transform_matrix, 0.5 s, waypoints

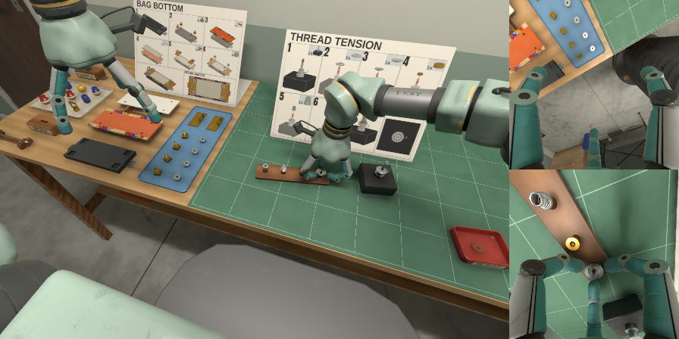R 541 -12 823, 0 0 -100, 67 -74 0, 33, tips 0 -25 133, 21 12 133, -21 12 132. L 360 379 1070, 0 0 -100, 0 -100 0, 142, tips 0 82 147, 71 -41 147, -71 -41 147. Base. Camera 99 27 1331, 60 20 -77, 32 -95 0
right matrix: 0.741 0.671 0.000 0.541 0.671 -0.741 0.005 -0.012 0.003 -0.004 -1.000 0.823; gripper: 0.033; thumb: 0.000 -0.025 0.133; index: 0.021 0.012 0.133; middle: -0.021 0.012 0.132
left matrix: 1.000 0.001 -0.002 0.360 0.001 -1.000 -0.002 0.379 -0.002 0.002 -1.000 1.070; gripper: 0.142; thumb: 0.000 0.082 0.147; index: 0.071 -0.041 0.147; middle: -0.071 -0.041 0.147
base: 0.000 0.000 0.000

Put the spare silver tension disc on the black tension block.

right matrix: 0.741 0.671 0.000 0.541 0.671 -0.741 0.004 -0.012 0.003 -0.004 -1.000 0.824; gripper: 0.018; thumb: 0.000 -0.019 0.133; index: 0.015 0.008 0.133; middle: -0.014 0.008 0.132
